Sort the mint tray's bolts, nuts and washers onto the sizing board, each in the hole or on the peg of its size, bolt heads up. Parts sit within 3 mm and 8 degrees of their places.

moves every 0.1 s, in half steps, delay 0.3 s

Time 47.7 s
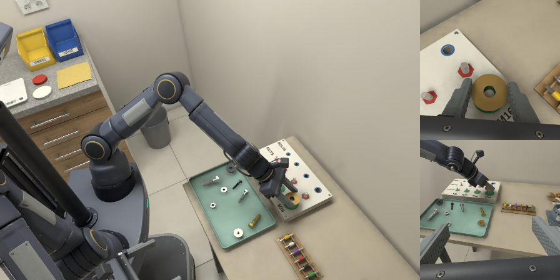C549 R453695323575534556562494421110e370623336 L544744390564573476465500407047e452660445

hold
hold
L497498500
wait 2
L497500500
L494502500
L493506501
L496506501
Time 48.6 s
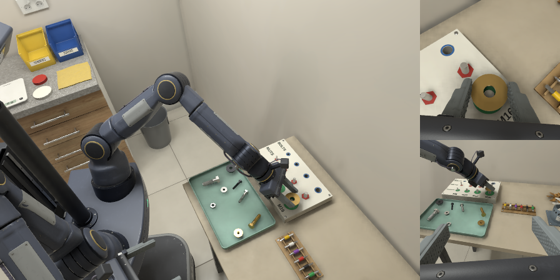C549 R453695323575534556562494421110e370623336 L544744390564573476464500407047e452661445

L498508501
L498508501
L498506501
L498506501
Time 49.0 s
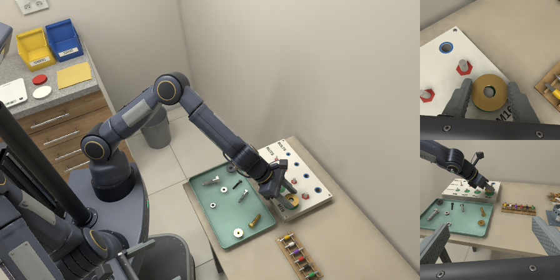C549 R453695323575534556562494421110e370623336 L543746390564573476464500407047e452661444

L498508501
L497508500
L497508500
L497508500
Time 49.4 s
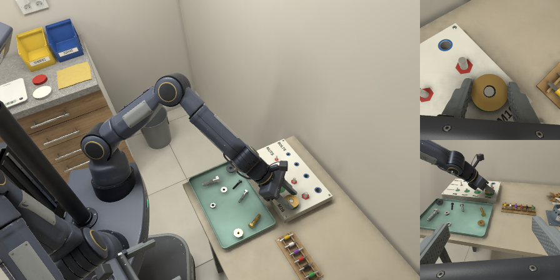C549 R453694323575534556562494421110e370623336 L543748390564573476465500406047e453661443

L497506500
hold
hold
hold
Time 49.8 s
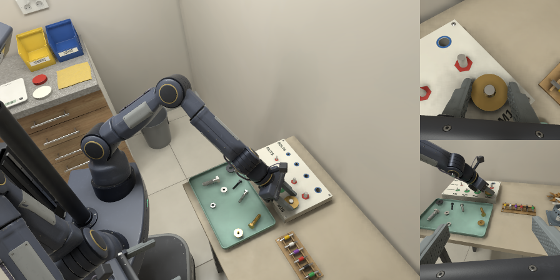C549 R453695323575534556562494421110e370623336 L543750390564573476465500406047e453662442

L497498500500502500510
L497498500500502500508
hold
hold
hold
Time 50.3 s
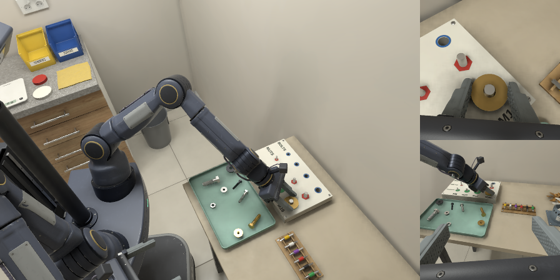C549 R453695323575534556562494421110e370623336 L543750390564573476464500407047e453662442

hold
L494486505
L488460511500498500500
L468450528
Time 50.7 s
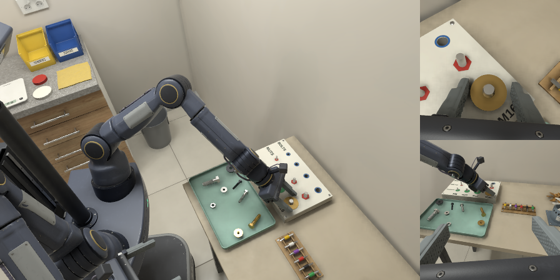C549 R453694323575534556562494421110e370623336 L543750390564573475464500407055e453662442

L441462552500496500500
L428478563
L428490558499496498500
L430500557500494500500
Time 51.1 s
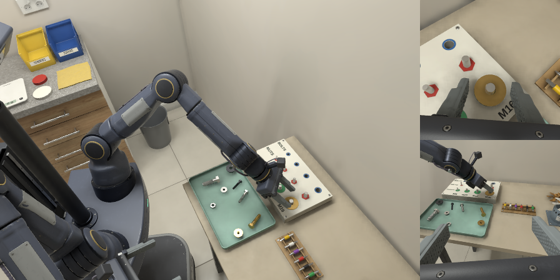C549 R453695323575534556562494421110e370623336 L540744393564573476465500406055e450657446

L424502562501494502500
L419502571500494500500
L417500573499494498500
L415502573500494500500
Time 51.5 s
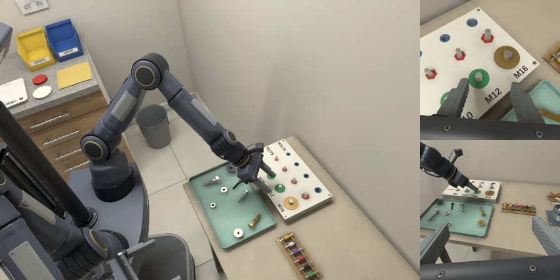C549 R453695323575534556562494421110e370623335 L525741405565573478468500405055e438644446

L415510570500494500500
L419520566500494500500
L439532551
L460536533
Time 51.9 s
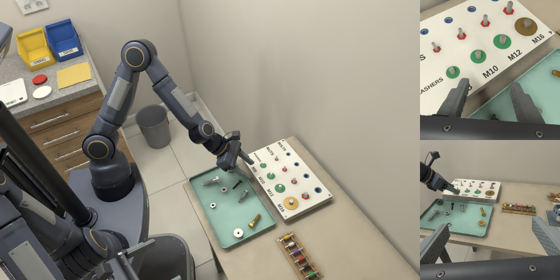C549 R453694324575534556562494422110e370623335 L507741421566572481472500404055e427642466

L479528516
hold
hold
hold
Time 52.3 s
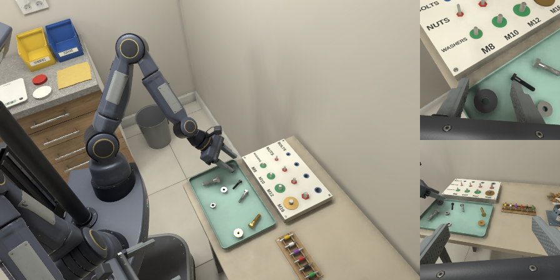C549 R453694324575534556562494422110e370623335 L494747432567572483475500403055e420645479

L498508501500498500494
L498520501
L499524498
L500520500
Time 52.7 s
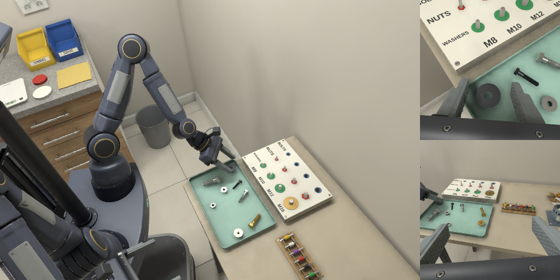C549 R453694324575534556562494421110e370623335 L493749433567572483475500403055e420647481

L497510500
L497502500
hold
hold
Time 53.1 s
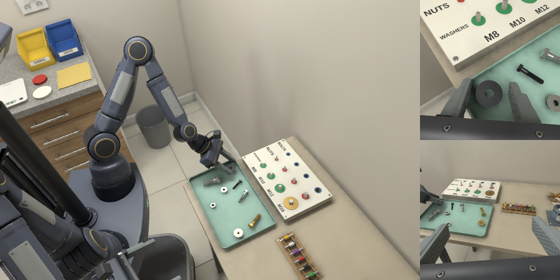C549 R453694324575534556562494421110e370623335 L494753433567572483476500403049e424651483

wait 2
L497498500499500498460
L497498500499500498460
L500500500500500500460
hold
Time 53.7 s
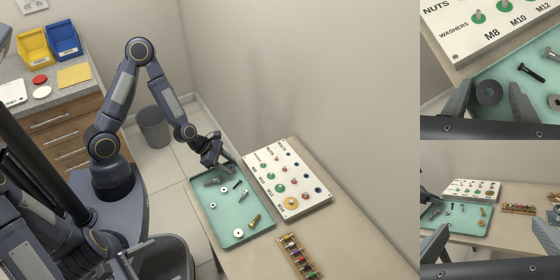C549 R453694324575534556562494421110e370623335 L493754433567572483476500403049e424652483

L499498498500500500460
L497498500500500500464
hold
hold
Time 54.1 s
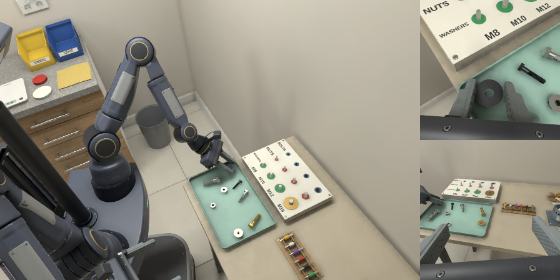C549 R453694324575534556562494421110e370623335 L494754433567572483476500403036e424652484

L503486497
L509464492
L528454481
L556462464502502499500
L575476449
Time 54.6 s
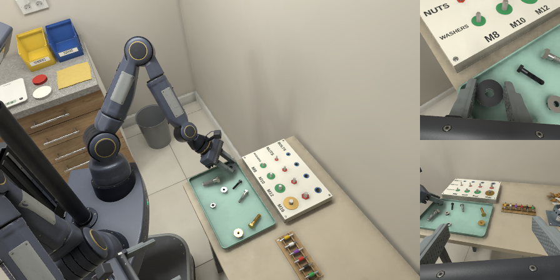C549 R453694324575534556562494421110e370623335 L494752432567572483476499403035e423651483

L584484444500502500500
L583486446500502500500
L584488444500502500500
L575490449500502500500
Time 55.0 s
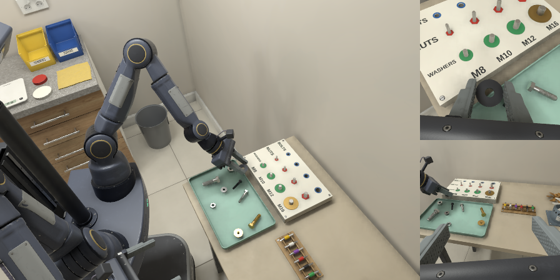C549 R453694324575534556562494421110e370623335 L507745424567572482475500403035e427646472

L561492460
L550494469502502499500
L547498472
L541508474
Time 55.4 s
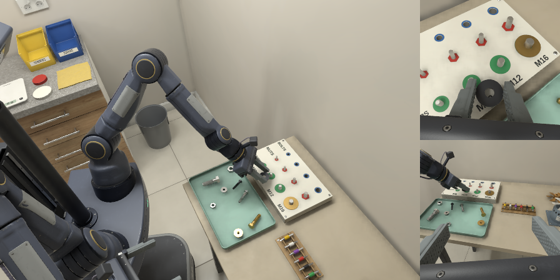C549 R453695324575534556561494421110e370623336 L523744414566573481473500404035e437645454

L532516479
L518510490499500498500
hold
hold
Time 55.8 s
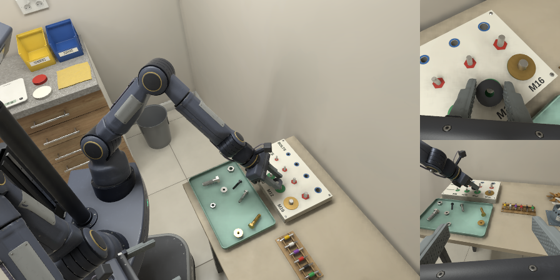C549 R453695323575534556562494421110e370623336 L535745407566573481472500404035e443649444

hold
hold
L498502501
L498504501
L497506500
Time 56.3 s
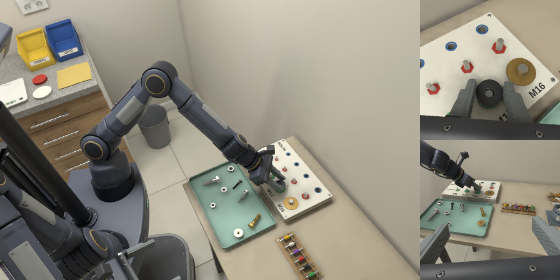C549 R453694323575534556562494421110e370623336 L536745406567572481472500404035e445651443

L497508500
L497508500
L498508501e506508510
L497508503e507510517
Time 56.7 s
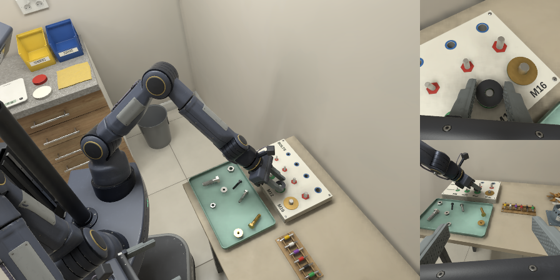C549 R453694324575534556562494421110e370623336 L536747406567572481472500404035e445651442

L498508501e506510513
L497508500
L497508500
hold
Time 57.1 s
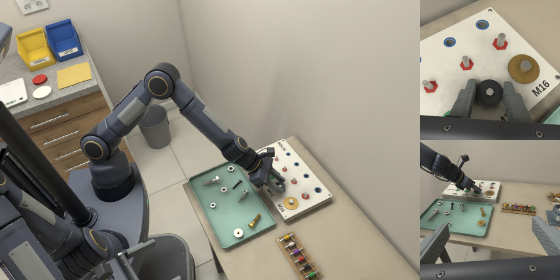C549 R453694324575534556562494421110e370623335 L536749406567572481472500404035e446652443

hold
hold
L498498501500500500510
L498498501500500500508
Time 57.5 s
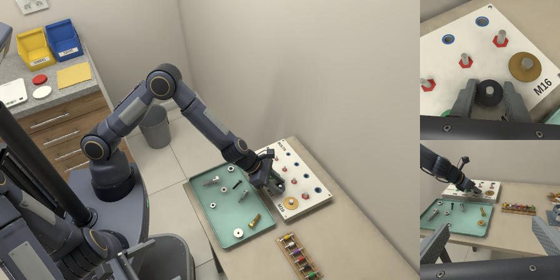C549 R453694324575534556562494421110e370623335 L536750406567572481472500404035e447654444

hold
hold
L496492498
L488470492500502500500
L475456477500504500500
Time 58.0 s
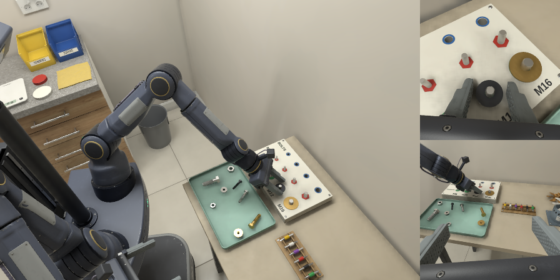C549 R453694324575534556562494421110e370623335 L536750406566572481472500404045e447654444

L451468453499510498500
L431488433499516498500
L423500424499520498500
L420502424499522498500
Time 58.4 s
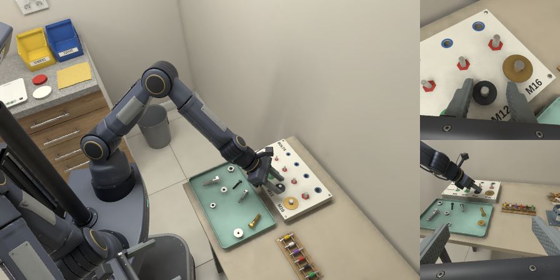C549 R453694324575534556562494421110e370623335 L534745404566572480471500404043e444650443

L421504423499524498500
L423504424499524498500
L421506423499522498500
L428510430499518498500
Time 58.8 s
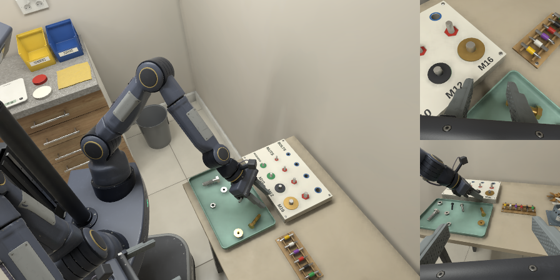C549 R453695324575534556562494421110e370623335 L518744388564571470458500409043e442648446

L445516447499512498500
L461520465500506500500
L480512483
hold
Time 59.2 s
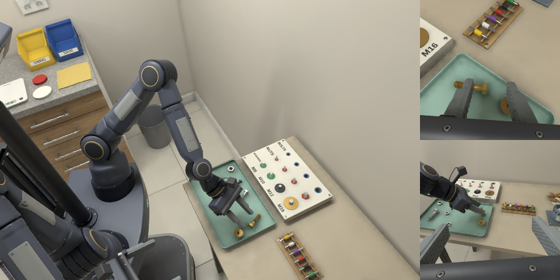C549 R453694323575534556562494421110e370623335 L502746372559570460444500417043e444650447

hold
hold
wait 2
L500498503
hold
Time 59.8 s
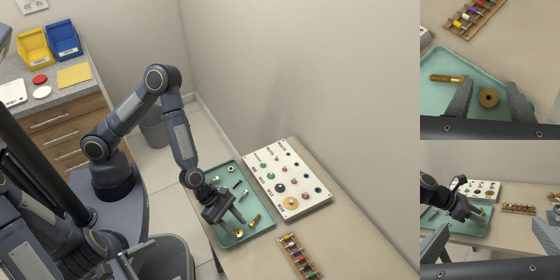C549 R453695323575534556562494421110e370623335 L497748367558570458442500419043e447653445

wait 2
L496512498
L493526498
L494532500
L497526500
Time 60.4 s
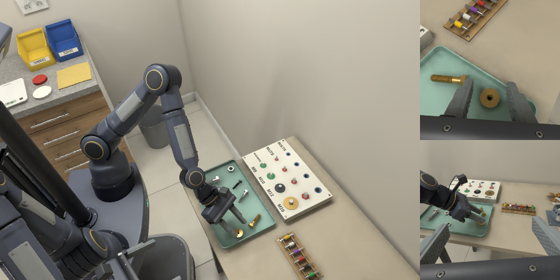C549 R453695323575534556562494421110e370623335 L497748367558570459442500419043e446653445

L498514501
hold
hold
hold
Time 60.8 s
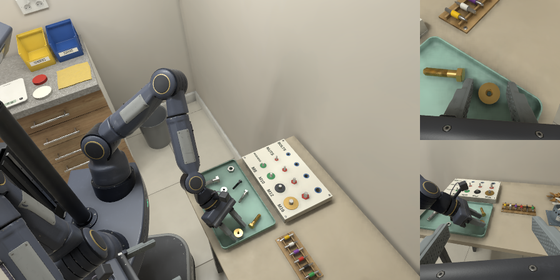C549 R453695323575534556562494421110e370623335 L497754367558570459442500419043e451658446

L497498500500502500460
L497498500500502500460
L498498501500500500460
L500498500500500500465
hold
